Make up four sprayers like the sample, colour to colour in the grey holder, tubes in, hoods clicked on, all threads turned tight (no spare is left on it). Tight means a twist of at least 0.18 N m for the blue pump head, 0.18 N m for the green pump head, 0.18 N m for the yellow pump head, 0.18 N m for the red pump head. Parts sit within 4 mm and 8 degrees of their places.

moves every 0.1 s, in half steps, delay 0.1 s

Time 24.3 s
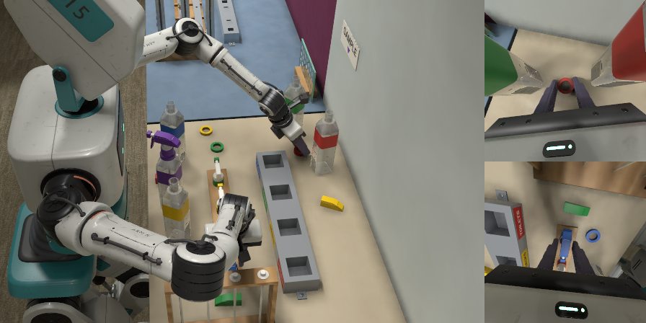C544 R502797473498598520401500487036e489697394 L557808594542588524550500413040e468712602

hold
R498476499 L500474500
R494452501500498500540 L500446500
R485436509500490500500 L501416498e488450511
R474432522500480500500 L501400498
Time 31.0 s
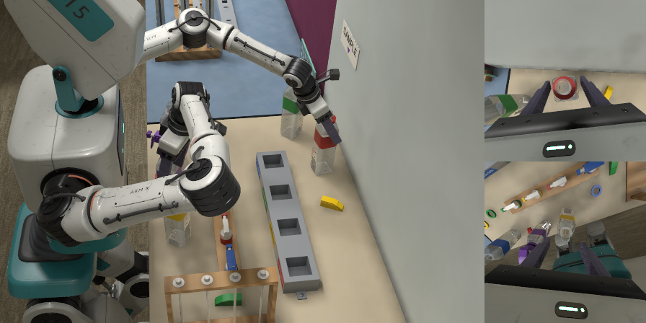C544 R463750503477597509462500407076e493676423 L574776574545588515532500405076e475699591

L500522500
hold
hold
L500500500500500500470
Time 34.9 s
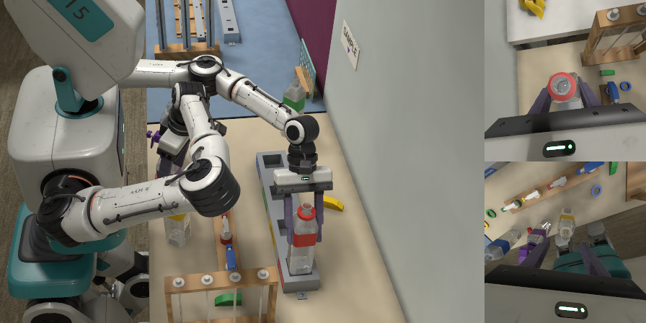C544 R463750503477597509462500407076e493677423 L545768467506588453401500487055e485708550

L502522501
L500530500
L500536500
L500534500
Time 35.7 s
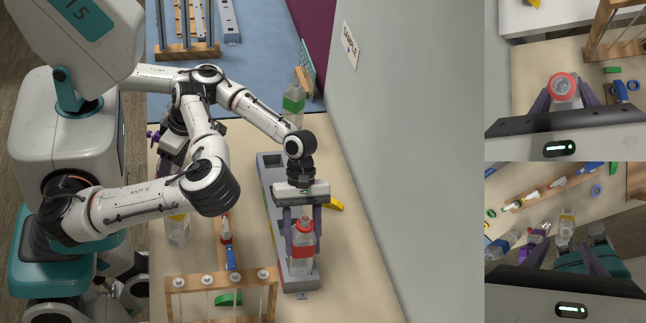C544 R463750503477597509462500407076e493677423 L545779467506588452401500487055e485714549

hold
hold
L500500500
hold
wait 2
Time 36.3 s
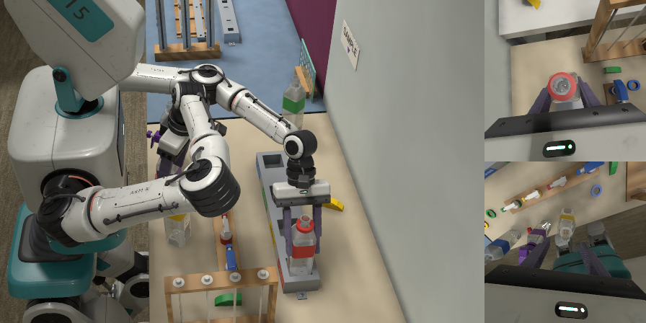C544 R463750503477597509462500407076e493677423 L545779467506588452401500487055e485714549

R502530501 L500500500500500500516
R502560501
R502582501
R500592500
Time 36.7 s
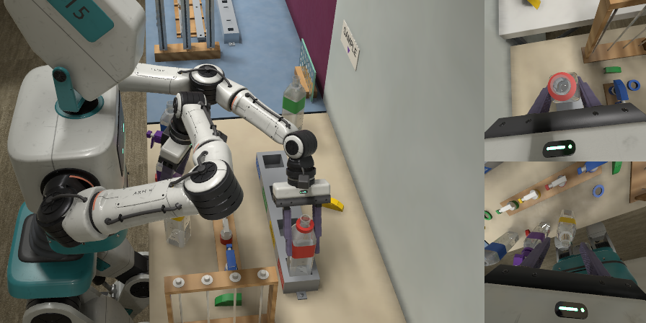C544 R464758503477597509462500407076e494680424 L545779467506588452401500487064e485714549

R498592499
R500584500e513536517
R500564500e509524513
R500540500e506516506
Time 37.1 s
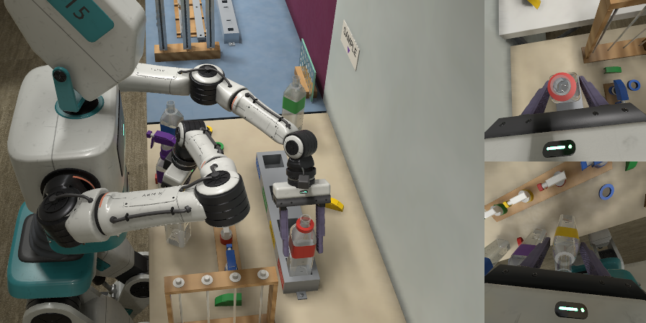C544 R463778503477597509463499407076e498689428 L545779467506588452401500487071e485714549

R500520500500500500500e502508504
hold
L500500500
R500498500500500500470
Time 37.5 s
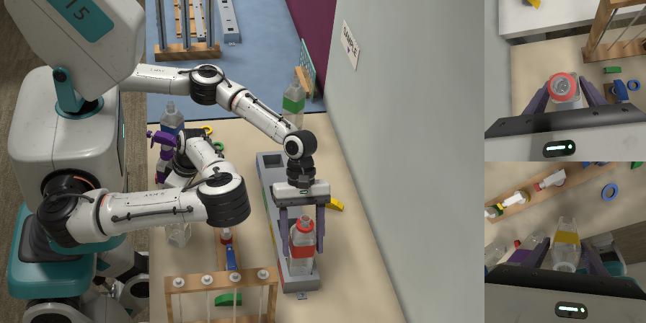C544 R463782503477597509463500407076e499691429 L545779467506588452401500487071e485715549

hold
hold
hold
hold
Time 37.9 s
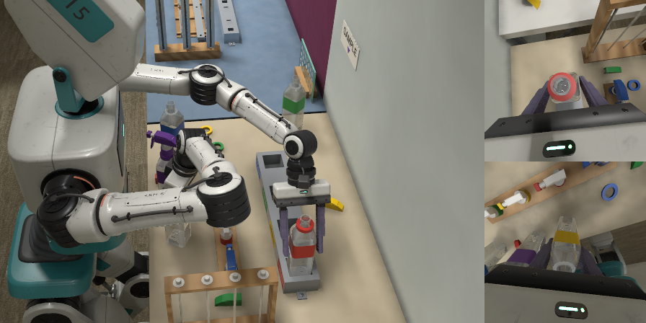C544 R463782503477597509463500407055e499691429 L545779467506588452401500487071e485715549

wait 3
L500474500
L500444500
L500414500
L499400502e497444501
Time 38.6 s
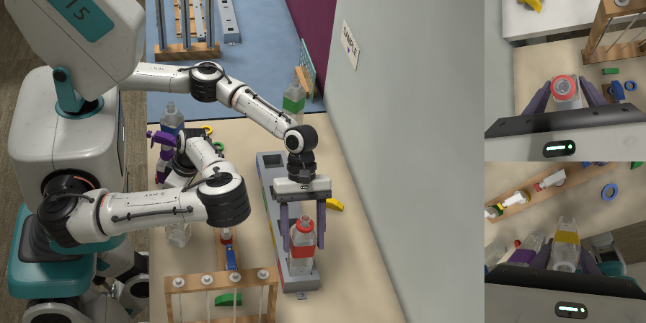C544 R463782503477597509463500407055e499691429 L545773467506588452401500487071e485712550

L499410513500492500500
L497436531502482501500
L494470565503466502500
L491496596503448502489e484466611
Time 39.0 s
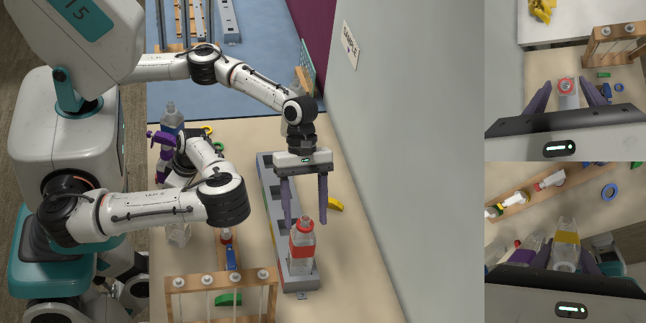C544 R463782503477597509462500407055e499691429 L545754471510588453402500480071e484701554

R500500500 L488516616503438502500e472462615
L484528622505434503500
L481536623506432506500
R500498500 L480540625505432508500
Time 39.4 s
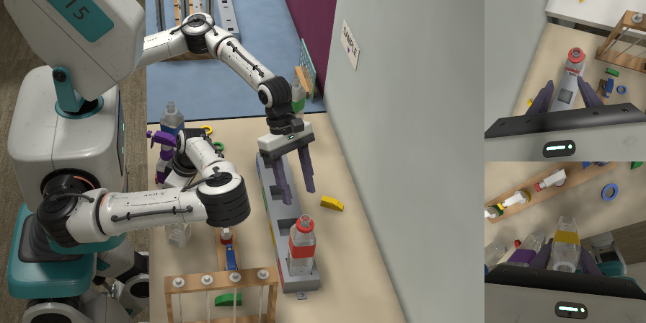C544 R463782503477597509463500407055e499691429 L542757495528589465421501439060e479693579

R502476501 L476542624503432507500e463480562
R507448500500502500500 L471542621503430507500e464482553
R529426499500512500500 L463542619502430508500e467492548
R558418501500524500500 L459542618501430510500e467498545
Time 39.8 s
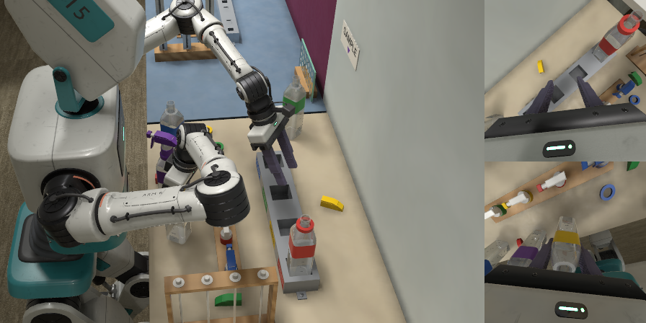C544 R464776503477597509462500408055e498688427 L537765522538591485463500407060e470689594

R587432505500534500500 L452542617502430508500e466500542
R607452506500542500500 L446542615502430508500e466506542
R619468506500546500500 L440542611499430509500e463510543
R623482504498548499500 L433542607497430508500e461514544
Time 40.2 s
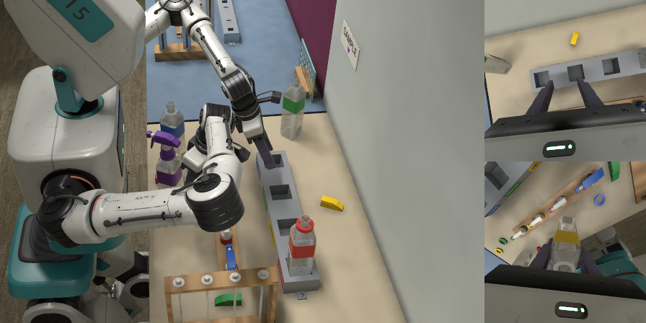C544 R482761504480597515440500420055e495683420 L526775548535593505515500401060e462689604

R624490505498550499500 L429542602498432506500e457520546
R625494504499550497500 L424542598498432506500e453524544
R625502504499550497500 L420544596496432507500e447526542
R624506505501550498500 L421544595494434506500e434534548
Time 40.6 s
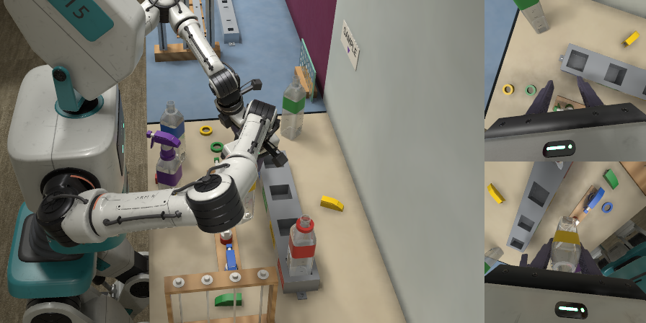C544 R510758505486597521415499448055e495684420 L510784571524595519563499423060e452694615

R618518504499548497500 L425546590495436504500e431546546
R607530503499542497500 L430548581497440505500
R572542503499528497500 L447544561498456503500
R534546502500514496500 L467538538499472502500
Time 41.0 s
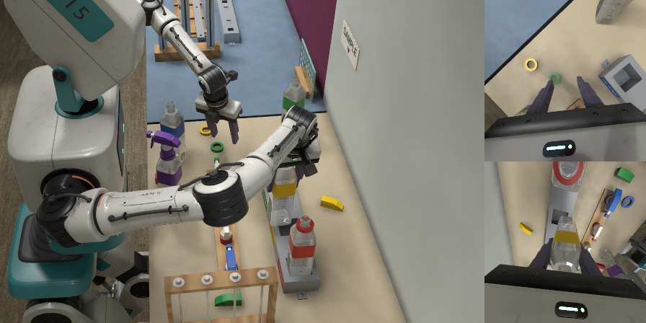C544 R537762506494597524401498483055e498690428 L492796593509597523594500466060e434704626

R512530503 L484524518500486500500
hold
R500500500500500500500
L500500500
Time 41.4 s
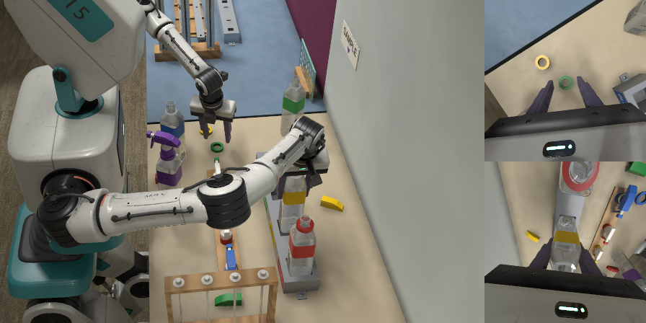C544 R540768506497597525401500487055e499692429 L489800596507597524597499475060e433705627

R500500500
R501506498
R500512500
R500514500
R498516499
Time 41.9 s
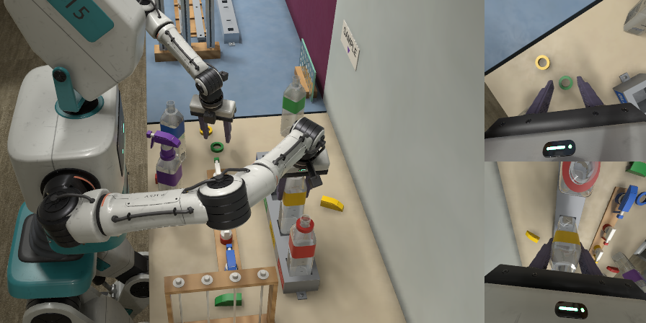C544 R540769506497597525401500487055e499692429 L489800596507597524597500475060e433705627

R498524499
R500530500
R500534500
R500534500e505512508
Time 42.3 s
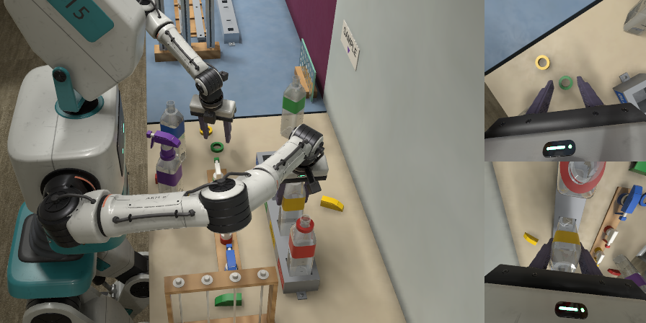C544 R540774506497597525401500487055e500695429 L489800596507597524597500475060e433705627

R500528500
R500518500
R500510500
hold
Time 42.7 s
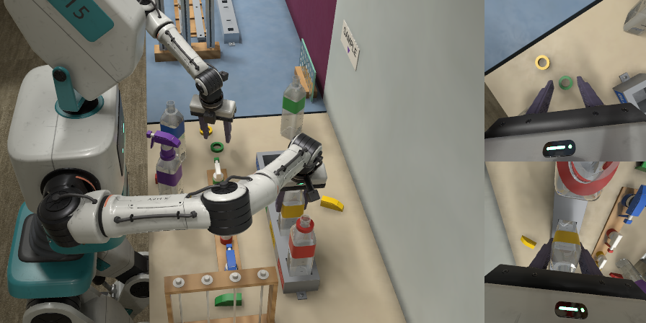C544 R540780506497597525401500487055e500697429 L489800596507597524597499475060e433705626

hold
R500500500
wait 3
R500500500500500500517 L499520502
L501540503e508524498
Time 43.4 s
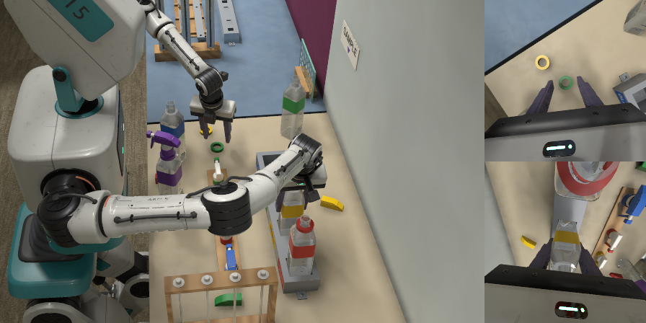C544 R540780506497597525401500487055e500697429 L489800596507597524597500474060e433705626

L501540503e509528496
L500532500
L500518500
hold
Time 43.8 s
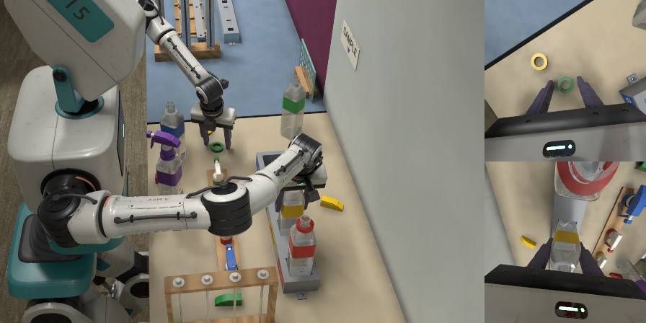C544 R540780506497597525401500487070e500698429 L489808597507597524597500475060e434709626

hold
L499498497500500500472
hold
L500500500
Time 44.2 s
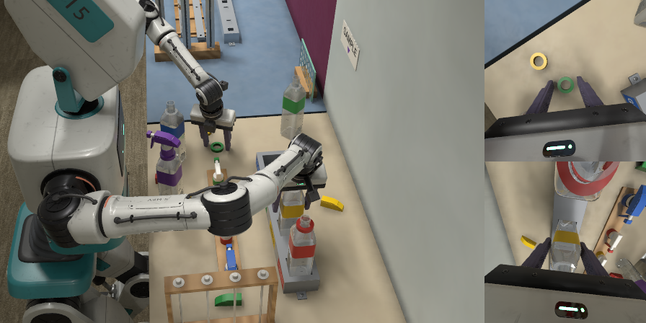C544 R540780506497597525401500487072e500698429 L489808597507597524597500475060e435710626

hold
hold
hold
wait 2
R500476500 L502474501
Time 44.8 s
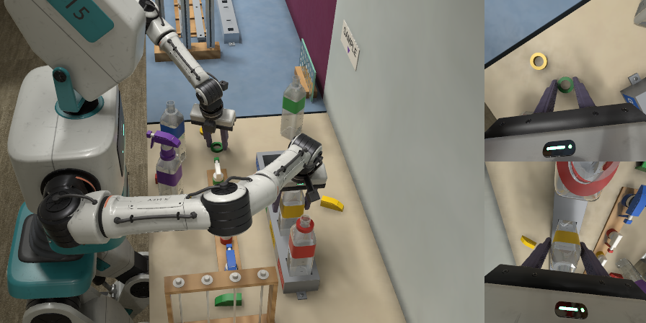C544 R540780506497597525401500487072e500698429 L489809597507597524597500475041e435710626

R500446500 L504446500
R500416500 L516420505500504500500
R500396500e489448502 L531406510502508501500
R499384494497496501500e483442504 L550402515501510503500
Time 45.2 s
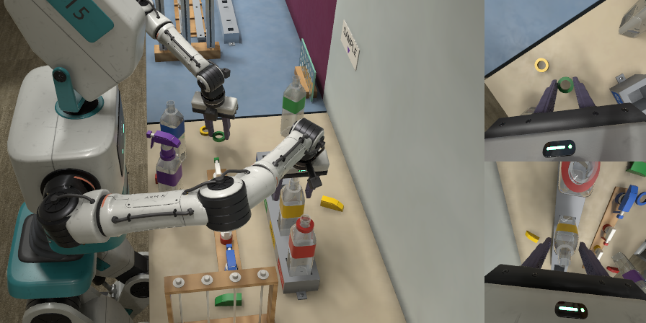C544 R540766506497597525401500487072e499693428 L492795598508597524596499472041e431707627

R491388485496490500500e483448501 L563406521499512502500
R480412464493478500500e484460485 L573414523500514500500
R470438439489464498460e484468466 L581420525503516499500
R458472412484450495500e483478444 L586424526503518499500
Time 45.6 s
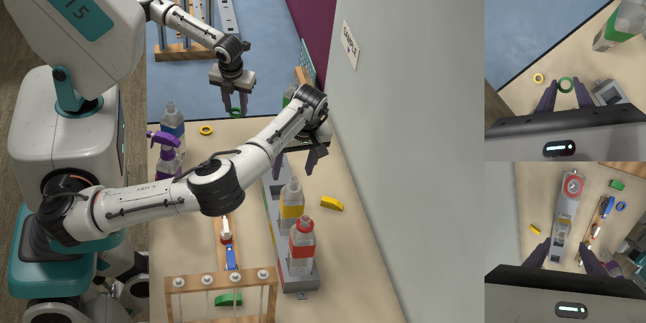C544 R537744500495598520403500475072e495681427 L506775602509597522593500463041e435700625

R450498395481438493500e478486427 L587426527501518498500
R447508389480434490500e475492420 L589430528501518498500
R448510387481432488500e467496410 L591432529501518498500
R448510387484432488500e458500405 L592434530501518498500
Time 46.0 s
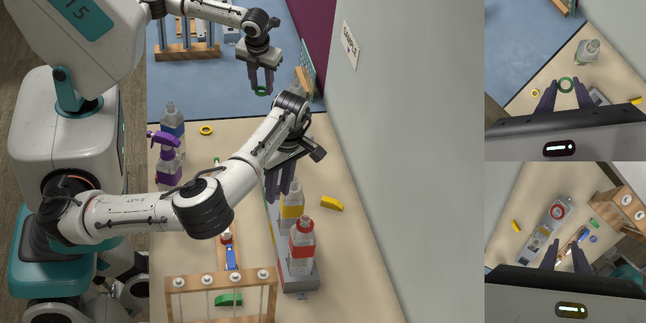C544 R526743477497600505425501434032e491678411 L526759608512597521587500450041e445694619

R450510388486432484500 L592438530501520498500
R449510390487432483500 L586458528502518497500
R450508393490434482500 L577478525502516497500
R454508397493436481500 L549506517504510498500
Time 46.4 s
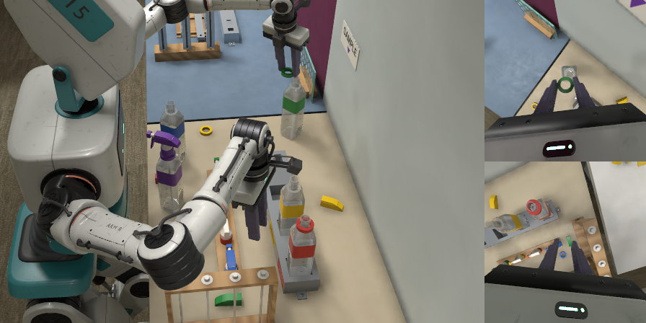C544 R515744452511599497468501405032e479680389 L545747614515597518579500439041e459690608

R457508407496440483500 L522526509504504498500
R465508428497452486500 L507524507
R476504452498466492500
R487502475499482497500
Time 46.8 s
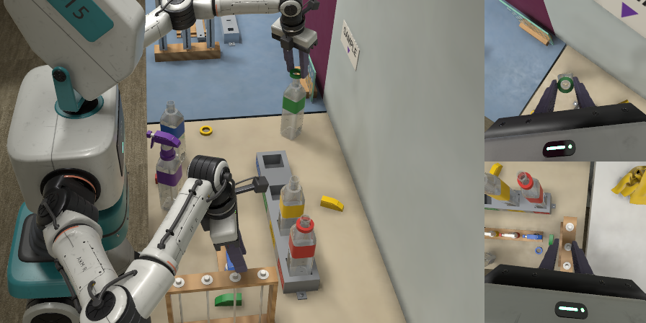C544 R507746434524597503509500400032e460692367 L550750616516597519577500436041e464693603

R495502492
hold
hold
hold
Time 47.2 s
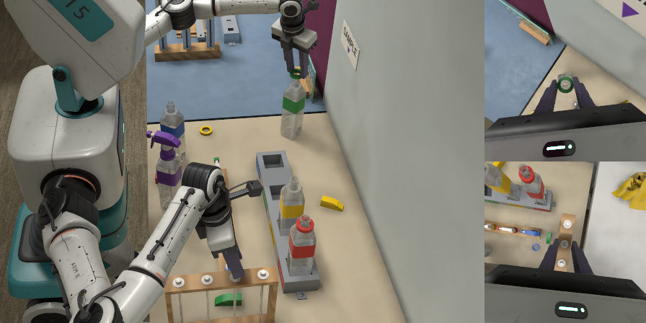C544 R506746432524597504514500401032e455695364 L550751616516597519577500436041e464693604

L500500500500500488500e475492524
L497500501501498477500
L496498500500500474500
L497498498500500474500
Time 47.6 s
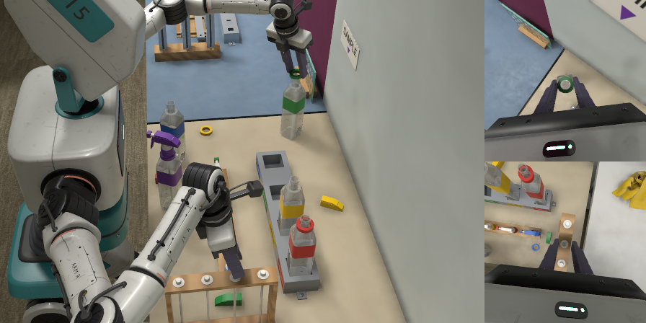C544 R506746432524597504513500401032e455696364 L549751616527594520577492437041e458692609

L497500498502500475500
L496502500503502476500
L497502501502502482500
L500504500
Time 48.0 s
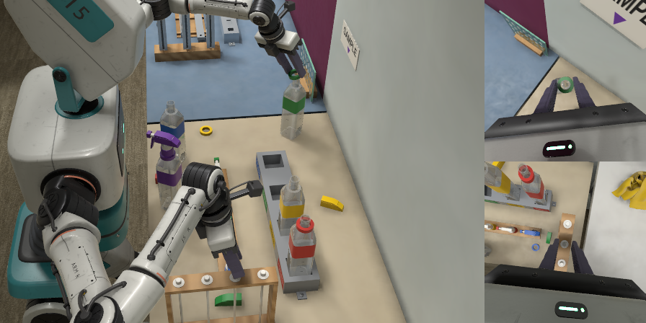C544 R506746432524597504513500401032e455695364 L548751616544587522574479436041e447694618

L503506499
L504506500500500500500
L504504500
L504502500
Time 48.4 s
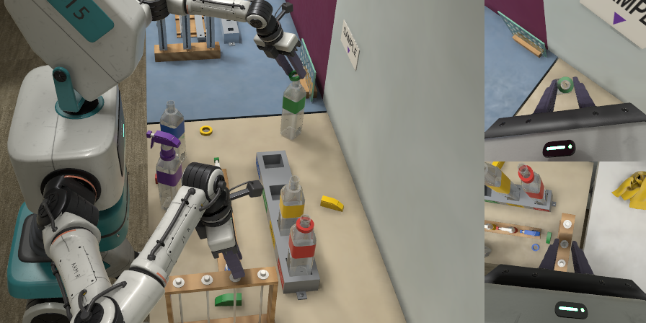C544 R506746432524597504513500401032e455695364 L549752616546586522573477436041e445695619

L506502499
L503506499
L502508501500500504500
L501510503499500521500
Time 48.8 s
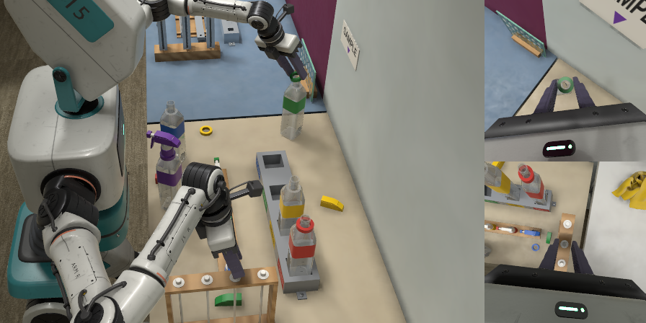C544 R506746432524597504513500401032e455695364 L550753616545587521573478436041e446695619

L500508500498500529500
L501508498497500531500
L500508500498500529500
L498508499498500525500
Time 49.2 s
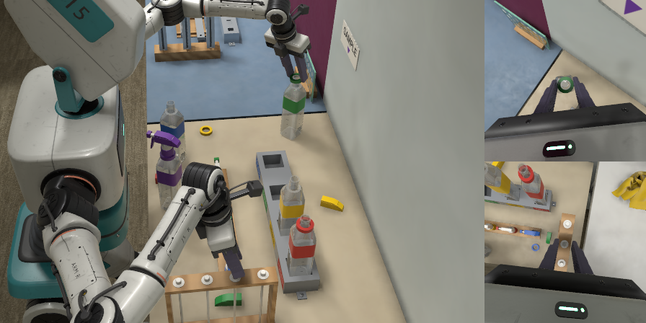C544 R506746432524597503513500401032e455695364 L550755616526595519576492436041e456694612

L498508499501500517500
L500508500
L500510500
L499512502
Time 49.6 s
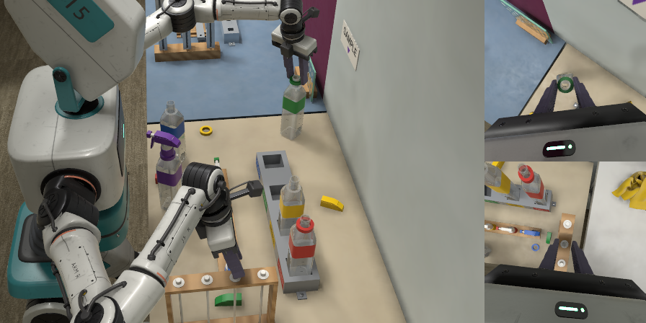C544 R506746432524597503513500401032e455695364 L550756616516597519577500436041e464695604

L499512502
L500510500
L500508500
L500510500e503496499
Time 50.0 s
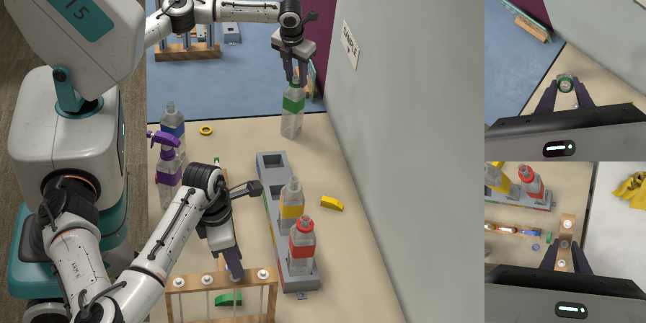C544 R506746432524597504513500401032e455695364 L550759616516597519577500436041e464696605

L502508501
hold
L500504500499500502500
hold
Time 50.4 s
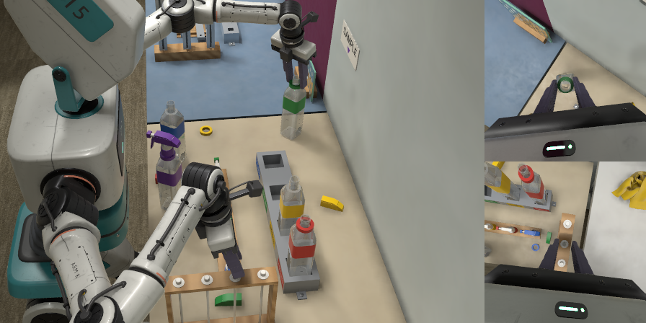C544 R506746432524597504513500401032e455695364 L550760616516597519577500436041e464695604

hold
L500504500500500500535
hold
hold
hold
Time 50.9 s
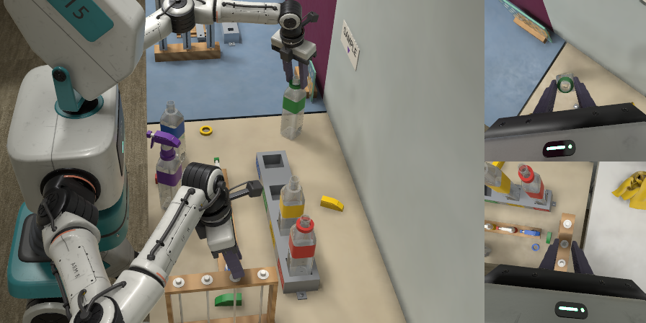C544 R506746432524597504513500401032e455695364 L550760616516597519577500436053e464696604

hold
hold
L500508500
L501526503
